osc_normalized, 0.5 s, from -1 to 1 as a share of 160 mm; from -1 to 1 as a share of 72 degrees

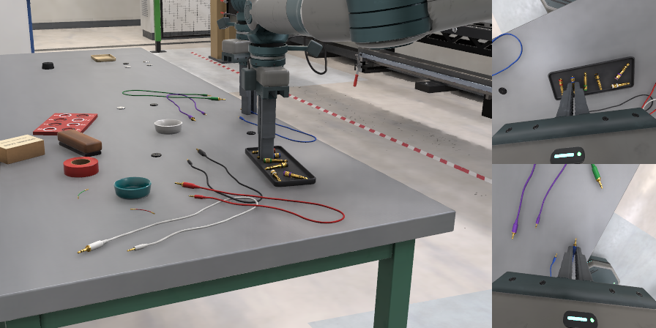R 719 -142 13, 0 0 -100, -65 -76 0, 7. L 624 205 16, 0 0 -100, -39 92 0, 5. Base. Camera 447 1377 387, 17 -93 -32, -98 -18 1

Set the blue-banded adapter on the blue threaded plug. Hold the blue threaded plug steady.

[-0.002, 0.010, 0.118, 0.021, 0.002, 0.042, 1.00, 0.036, -0.077, 0.246, 0.007, -0.026, 0.004, 1.00, 0.000, 0.000, 0.000]
